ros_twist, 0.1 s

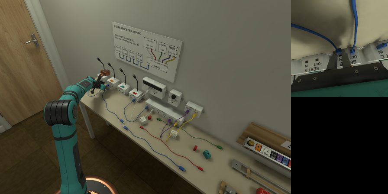R 665 663 35, 72 13 -68, -18 98 0, 15. Base. Camera 180 -367 880, 53 54 -65, 74 -67 5

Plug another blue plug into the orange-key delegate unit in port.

twist: {linear: {x: 0.020, y: -0.003, z: 0.002}, angular: {x: 0.00, y: 0.00, z: 0.00}}
gripper: {position: 0.000}
cmd_vel: {linear: {x: 0.000, y: 0.000}, angular: {z: 0.00}}
